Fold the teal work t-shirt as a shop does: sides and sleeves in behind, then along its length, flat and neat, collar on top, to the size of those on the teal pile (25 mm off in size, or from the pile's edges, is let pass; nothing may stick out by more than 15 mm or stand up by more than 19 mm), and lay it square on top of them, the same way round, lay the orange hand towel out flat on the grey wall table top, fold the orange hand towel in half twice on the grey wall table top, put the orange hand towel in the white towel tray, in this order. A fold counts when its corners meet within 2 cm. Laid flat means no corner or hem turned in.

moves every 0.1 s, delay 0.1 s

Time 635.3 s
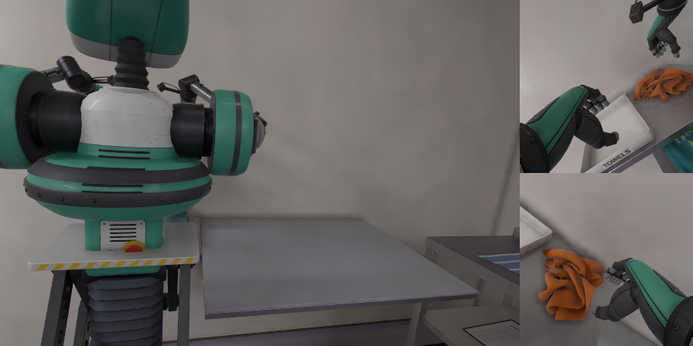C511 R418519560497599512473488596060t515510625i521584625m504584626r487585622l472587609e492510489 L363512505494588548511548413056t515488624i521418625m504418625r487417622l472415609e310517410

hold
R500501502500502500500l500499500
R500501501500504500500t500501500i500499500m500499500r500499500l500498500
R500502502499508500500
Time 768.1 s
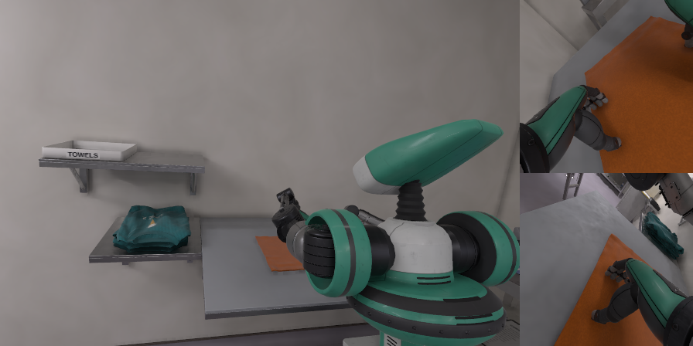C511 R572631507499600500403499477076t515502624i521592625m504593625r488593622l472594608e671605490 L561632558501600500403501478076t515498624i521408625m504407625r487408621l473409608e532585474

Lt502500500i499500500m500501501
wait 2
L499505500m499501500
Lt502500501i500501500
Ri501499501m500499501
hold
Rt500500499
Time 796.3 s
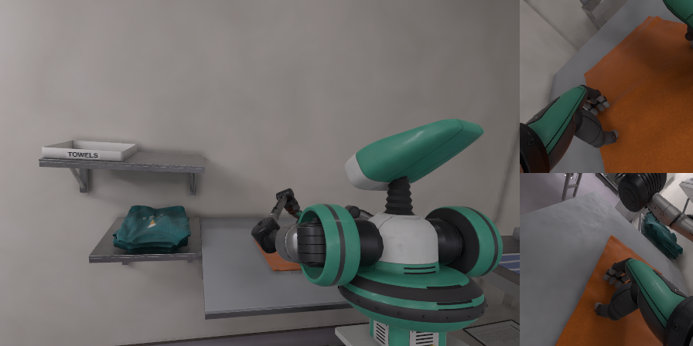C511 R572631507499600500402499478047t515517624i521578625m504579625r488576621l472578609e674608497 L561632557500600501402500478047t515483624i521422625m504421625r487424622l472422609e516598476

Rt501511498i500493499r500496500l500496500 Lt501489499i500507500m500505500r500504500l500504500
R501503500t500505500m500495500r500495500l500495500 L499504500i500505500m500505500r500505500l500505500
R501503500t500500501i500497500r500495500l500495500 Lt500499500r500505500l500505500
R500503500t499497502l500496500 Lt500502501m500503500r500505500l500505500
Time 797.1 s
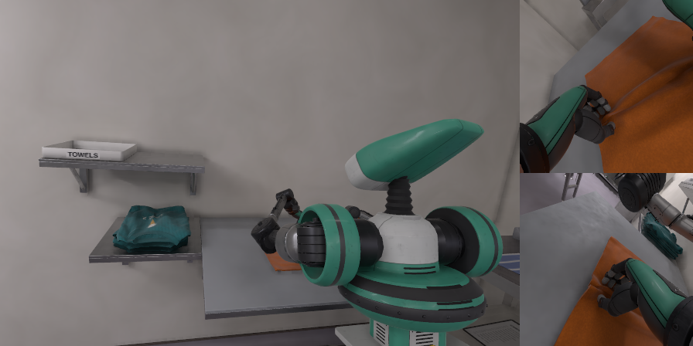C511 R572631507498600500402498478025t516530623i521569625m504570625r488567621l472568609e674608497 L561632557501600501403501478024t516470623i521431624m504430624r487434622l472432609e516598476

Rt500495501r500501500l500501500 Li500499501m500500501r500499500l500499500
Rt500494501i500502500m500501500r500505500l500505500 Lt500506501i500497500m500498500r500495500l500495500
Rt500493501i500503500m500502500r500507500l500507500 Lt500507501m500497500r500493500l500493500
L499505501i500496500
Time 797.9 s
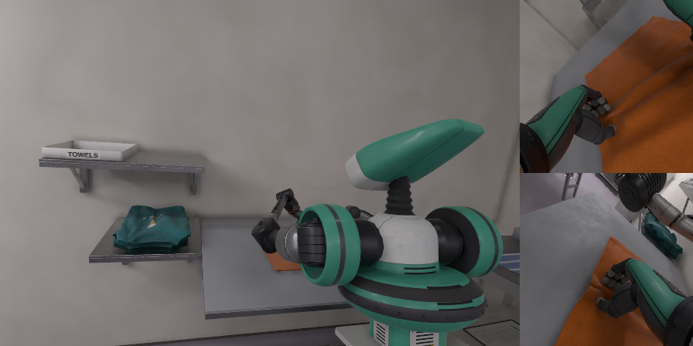C511 R573631507498600500402499478031t515525624i521570625m504571625r488572622l472574609e674608497 L561632557501600501402501478030t515474624i521429625m504429625r487428622l472426609e516598476

R500504501t501510499i500496499m500498500l501496500 Lt500491498i500504499m500502499l500505500
Rt501510498i500495499 Lt500491498i500505499m500503499
Rt501514496i500492498m500496499r500499500l500498500 Lt501489497i500507499m500504499r500502500l500502500
Rt501515495i500491498m500495499r500498500l500498500 Lt501488497i500507499m500504500
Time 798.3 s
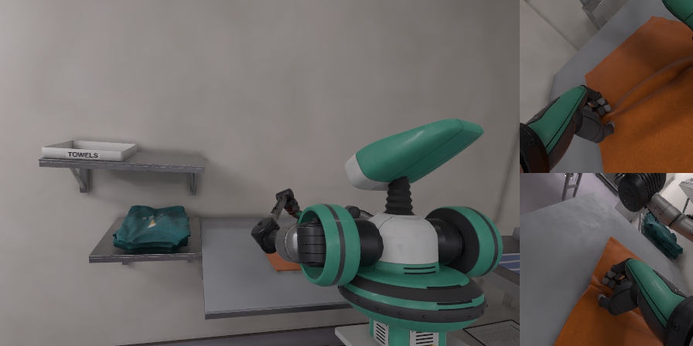C511 R572631507499600500402499478020t516533623i521567625m504569625r488566621l473568609e674608497 L561632557501600501402501478020t515467622i521433625m504431624r487434622l472432609e516598476

Ri500492498m500495499r500497500l500497500 Lt502484495i500510498m500506499r500502500l500502500
Rt501510496i500492498m500495499 Lt502485494i500510497m500506498r500502500l500502500
Rt501512495i499490497m500495499r500498500l500497500 Lt501488495i500510497m500506498r500503500l500504500
R501504500t501511496i499491498r500498500 L499505500t501491497i499509498m500504500r500503500
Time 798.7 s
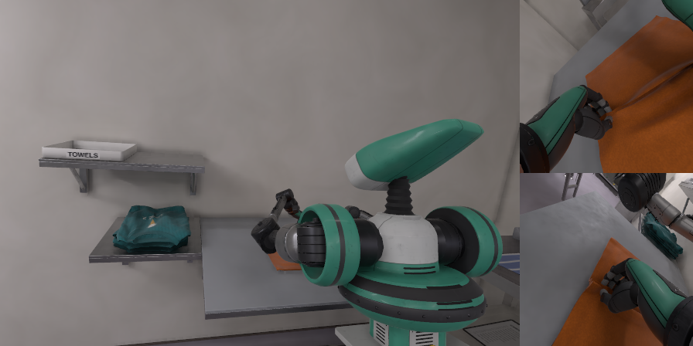C511 R572631507498600500402498478007t516542620i521563624m504565624r488563621l473566609e674608497 L561633557501600501402501478005t517457620i521438624m504436624r487436622l473434609e516599476

Rt501510497 Lt500493497i499508498
R500504500t501508497r500498500l500498500 Lt500495498i500507498r500502500l500502500
Rt501506499i500493499m500497500 Lt500497500i500506499r500502500l500502500
Rt501506498i500493498m500496500r500498500l500498500 Lt500496499
Rt501508497i500492498 Lt500494498i500507498
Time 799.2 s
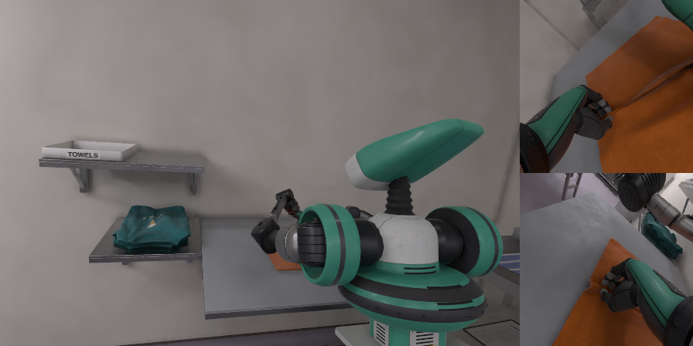C511 R572631507498600500402498478005t516543621i521562624m504563624r488561621l472562609e674608497 L561632557501600501403501478004t516458621i521438624m504438624r487440622l473438609e516599476

Rt501512495i500490497m501494499r500498500l500498500 Lt501490496i500509497m500504499r500502500l500501500
R500504500t502515493i500488496m501494498 Lt501485494i500512496m500505498
Rt502519491i500486495m501493497 Lt502482492i499514496m500506498l500501500
Rt502521490i499485495m500492497 L499505500t502480490i499515495m501507498
Lt502479489i499516494l500501500
Rt502521489i499484494r500499500l500499500 Lt502478489i499517494m501507497r500501500l500501500
Rt503522489m500492497r500498500 Lm500507497l500502500
R500504500i500483494 Lm500508497
Rm501491497l500499500 Lt502478489i500518494r500501500
L499505501
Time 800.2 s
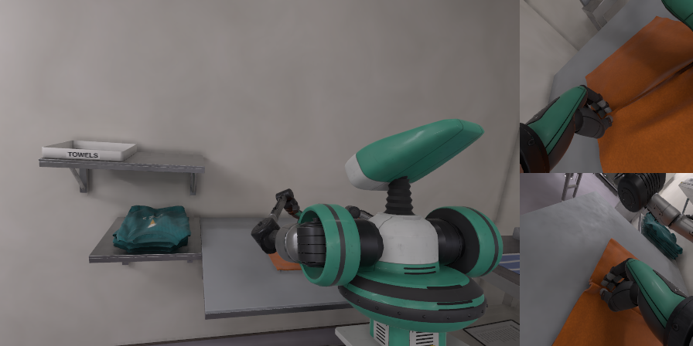C511 R572631507498600500402498478003t516544621i521561625m504561625r488557621l472559609e674608497 L561632557501600501402501478002t516456621i520438625m504440624r487443622l473442609e516599476

Rt502523489l500499500 Lt502477488r500501500l500501500
Rr500499500 Li498518493m500508497r500501500
Rl500499500 Lt502476488
Rt502523488i498482493m500490496
R500504500r500499500 Lr500501500
Li500519493m501508497l500501500
R500503500 L499504501
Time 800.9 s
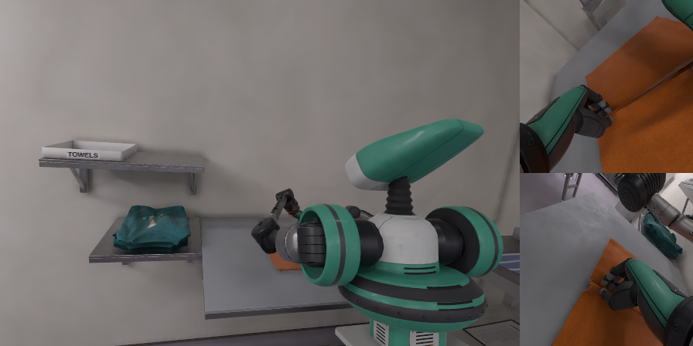C511 R572631507498600500402498478002t516544621i520561625m504561625r488556622l472558609e674608497 L561632557501600501402501478001t516456621i520439625m504441625r487445622l473443609e516598476

R500502500t503523488 L499503501
R500498500 L500500500
R500494500500500499500 L500495500m500509496r500501500
R500490500i500481493 L500490500499500501500t502475487
R500486500500500499500l500499500 L500486500
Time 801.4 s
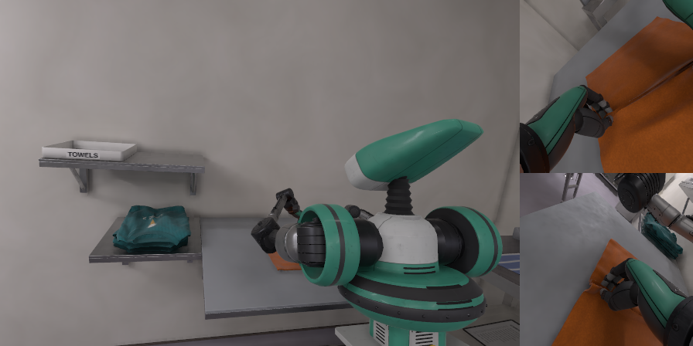C511 R573630507499600500402499478002t516544621i520561625m504561625r488556622l472558609e673608497 L561632557501600500403501478001t517456622i522439626m504441625r487445622l473444609e516598476

R500484500t503524488r500499500 L501484500500500501500i498520492l500501500
R500484500500500499500 L501485500
R500485500 L501485500
R500485500m500490496r500499500 L501485500
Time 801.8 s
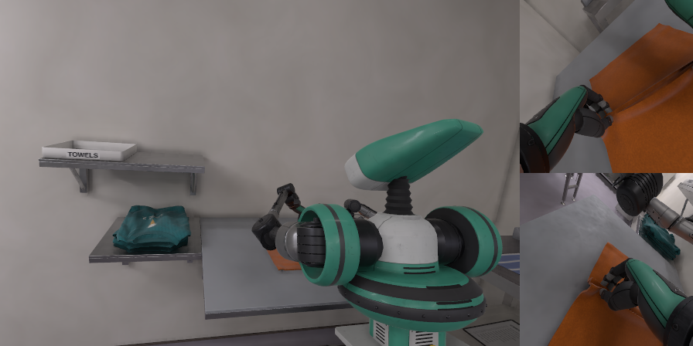C511 R573624507500600500402500478002t517544622i521561625m504561625r488555622l472557609e672605499 L561626558500600500403500478001t517456622i521439626m504442625r487446622l473444609e516595478

R500486500 L501486500
R500487500500499499500 L501487500500500501500
R500491500t503525487i499480492m501490496l500499500 L500490500
R500494500 L500494500
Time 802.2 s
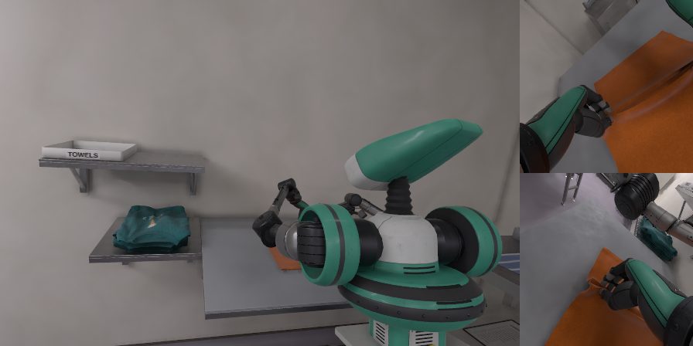C511 R573619507501600500403501478002t517544622i521561626m503560625r488555622l472557609e671603501 L561620558499600500403499478001t516456622i520439626m504442625r487446622l473445609e517593478

R500497500r500499500 L500498500
Rm501490496
hold
hold
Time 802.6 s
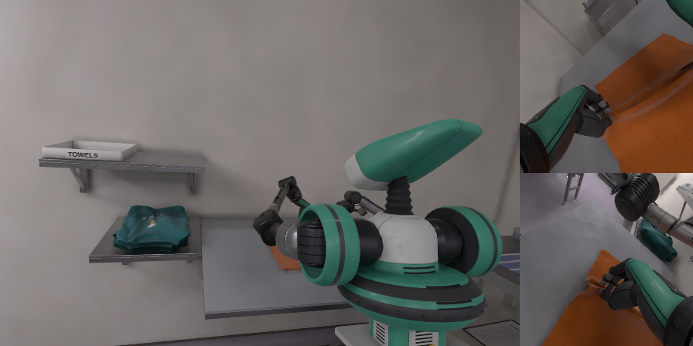C511 R573617507501600500403501477002t518544622i523561626m504560626r488554622l472556609e670602501 L561618558499600500403499478001t516456622i520439626m504442625r487446622l473445609e517592479

R500498499 L500498500
R500496499 L500496500
R500492500 L500492500
R501488500 L500488499
R501484499 L501483500500500499500
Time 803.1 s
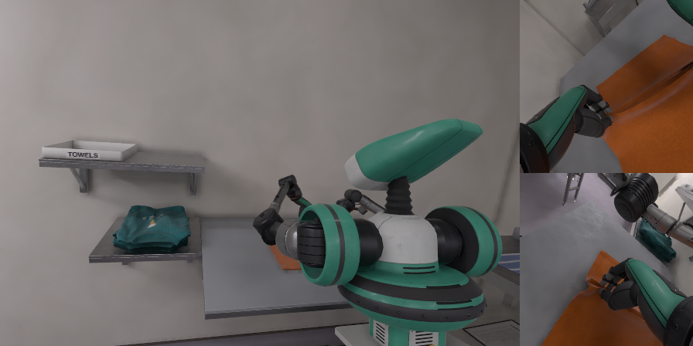C511 R573615507501600500403501477002t518544622i523561626m504560626r488554622l472556609e670602502 L561616558499600500403499478001t516456622i520439626m504442625r487446622l473445609e517591479

R501481499500501501500 L501480500
R501479500 L501479500
R502478500 L501479500
R502478500 L502479500
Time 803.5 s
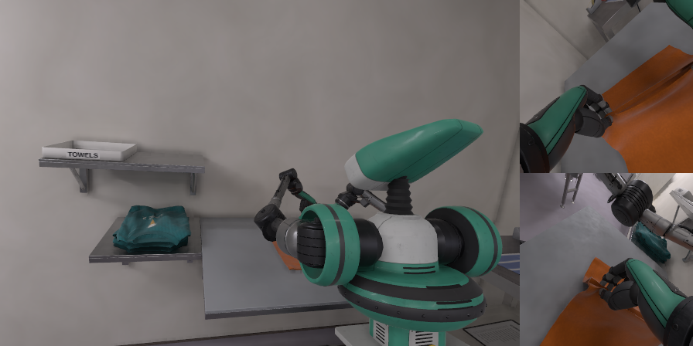C511 R573607507500600500402500478002t518544622i523561626m504560626r488554622l472556609e669599503 L561608558500600500403500478001t516456622i520439626m504442625r487446622l473445609e518587480

R502479500 L502478500
R502479500 L503478500
R503479501 L503479500
R503478501 L503479501
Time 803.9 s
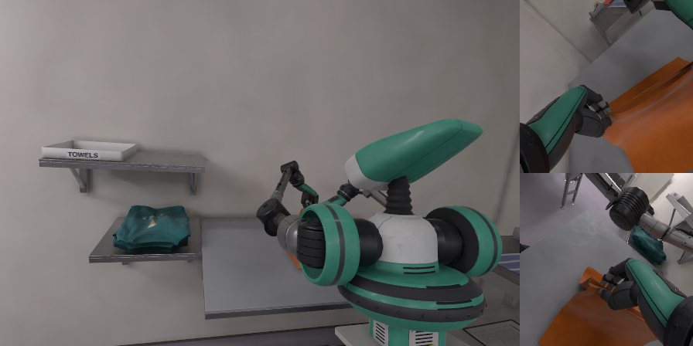C511 R574599507500600500402500478002t518544622i523561626m504560626r488554622l472556609e667595505 L562600558500600500403500478001t516456622i520439626m504442625r487446622l473445609e519583481

R504479501 L503479501
R504479500 L505479501
R506479501 L506479500
R507478501 L507478501
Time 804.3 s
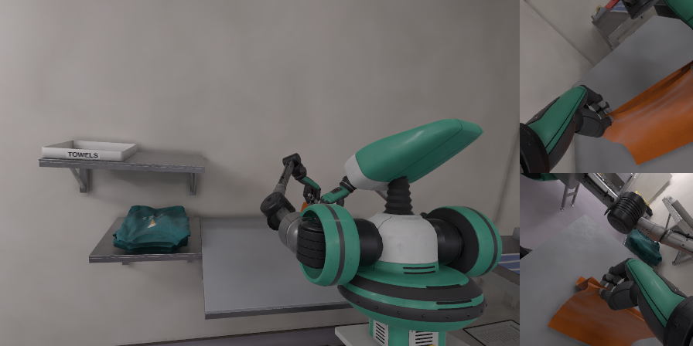C511 R576590507500600500402500478002t518544622i523561626m504560626r488554622l472556609e666591506 L564592558500600500403500478001t516456622i520439626m504442625r487446622l473445609e522577483

R508479501 L508479501
R508479502e502487502 L509479501
R508481502e503488501 L508481501
R508483501 L507483502
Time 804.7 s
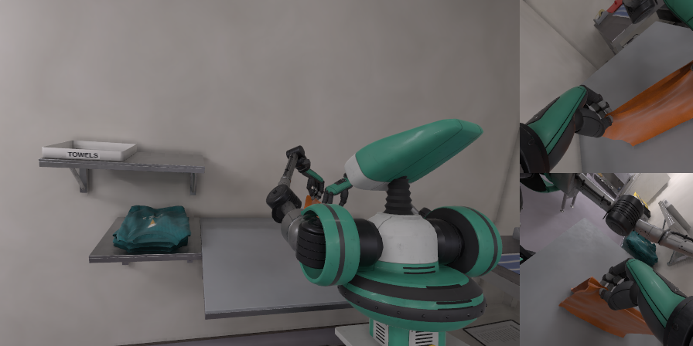C511 R579582508500600500402500478002t518544622i523561626m504560626r488554622l472556609e666587507 L567583559500600500403500478001t516456622i520439626m504442625r487446622l473445609e526570484

R506486501 L507486501
R504490501 L505491501
R502494500 L503494501
R501497500
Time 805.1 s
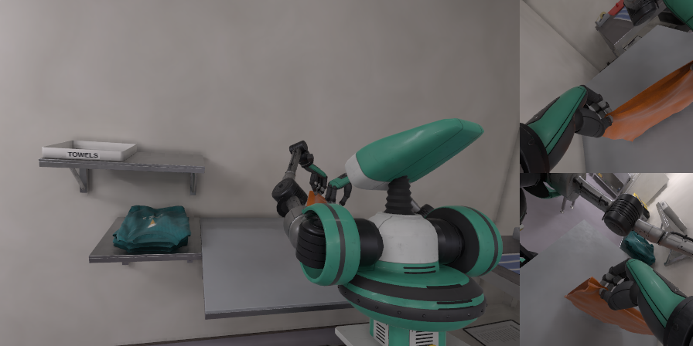C511 R581577509500600500402500478002t518544622i523561626m504560626r488554622l472556609e666583507 L570578560500600500403500478001t516456622i520439626m504442625r487446622l473445609e531564484

hold
hold
hold
hold
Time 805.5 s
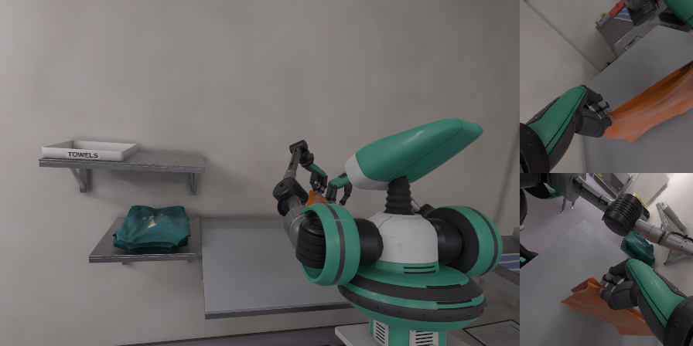C511 R581576509500600500402500478002t518544622i523561626m504560626r488554622l472556609e666583507 L570578560500600500403500478001t516456622i520439626m504442625r487446622l473445609e531563484

hold
hold
hold
hold
